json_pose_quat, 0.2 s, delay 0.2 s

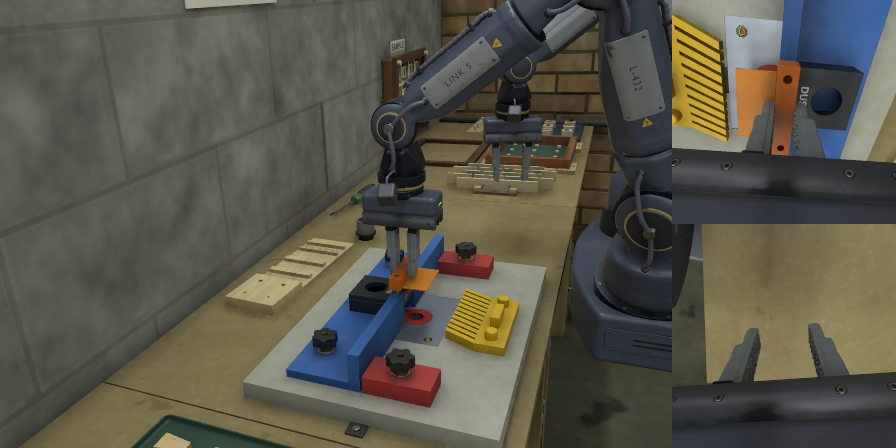R 320 -170 132, -1 0 -100, 96 27 -1, 46. L 409 283 109, 0 0 -100, 100 0 0, 17. Base. Camera 141 1087 503, 40 -85 -35, -91 -40 -6
{"right": {"position": [0.320, -0.170, 0.132], "rotation": [0.004, -0.605, -0.796, 0.001], "gripper": 0.046}, "left": {"position": [0.409, 0.283, 0.109], "rotation": [0.003, -0.706, -0.708, -0.001], "gripper": 0.017}, "base": [0.000, 0.000, 0.000]}

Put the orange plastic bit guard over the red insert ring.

{"right": {"rotation": [0.004, -0.605, -0.796, 0.000]}, "left": {"position": [0.409, 0.283, 0.100], "rotation": [0.002, -0.706, -0.708, -0.001], "gripper": 0.000}}
